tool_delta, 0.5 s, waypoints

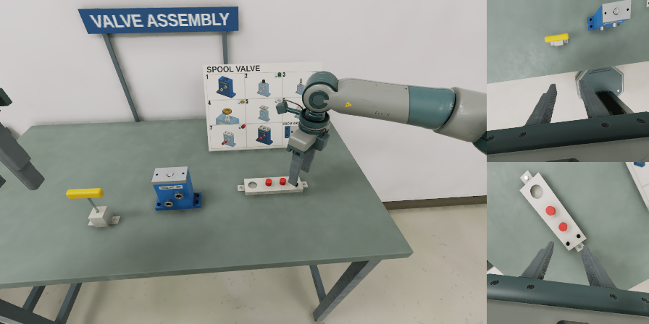R 165 487 462, -1 100 0, 66 0 75, 60. L -356 262 234, 0 100 0, 100 0 8, 48. Camera 558, 0 69 73, 100 0 0

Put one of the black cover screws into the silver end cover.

R500500506500500498500 L501499501500500500500
